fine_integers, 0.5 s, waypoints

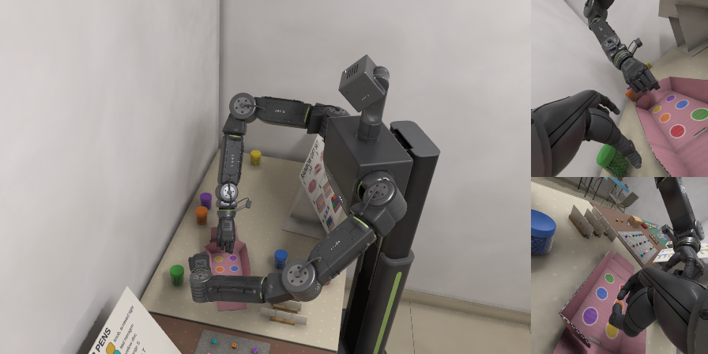R 440 -83 58, 0 0 -100, 16 99 0, 1, tips 15 29 90, 15 49 91, 5 37 63, -8 33 56, -18 33 50. L 545 22 93, -4 -50 -87, 7 86 -50, 49, tips 12 5 103, 13 -76 104, 6 -37 62, -8 -34 56, -18 -33 50. Base. Camera 697 1204 1335, -22 -78 -59, -97 23 6
44019,-8267,5795,-2512,-31279,-53,84,1453,2938,9039,1548,4906,9131,520,3658,6281,-838,3349,5596,-1804,3291,5038,54532,2202,9309,-1153,-30159,8068,4874,1242,500,10333,1277,-7573,10435,552,-3695,6197,-808,-3397,5553,-1832,-3324,4984,0,0,0

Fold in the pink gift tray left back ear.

44009,-8218,15,-2527,-31309,-60,86,1447,2932,9039,1538,4925,9140,523,3661,6324,-843,3348,5603,-1799,3299,5080,54542,2232,8023,-1149,-30156,8063,3463,1249,-631,9429,1295,-6799,9163,550,-3695,6205,-808,-3400,5565,-1822,-3323,4989,-6,3,0
